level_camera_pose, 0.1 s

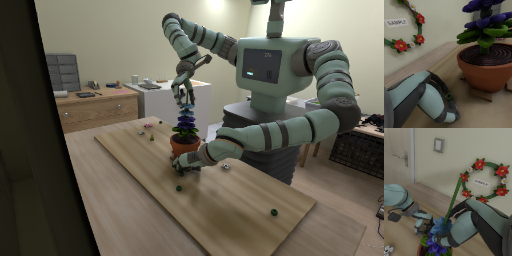R -8 182 658, 35 87 -35, -71 -1 -71, 25, tips 12 14 104, 14 65 105, 6 38 53. L 3 376 568, -4 87 49, 100 0 8, 15, tips 14 -20 91, 14 -59 91, 5 -37 63. Camera 1207, 2 37 93, 100 -5 0
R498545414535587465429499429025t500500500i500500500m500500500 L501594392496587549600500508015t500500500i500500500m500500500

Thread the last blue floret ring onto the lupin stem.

R498545414535587465429499429011t500507500i500493500 L501594392496587550600500508014t500498500i500503500m500500501
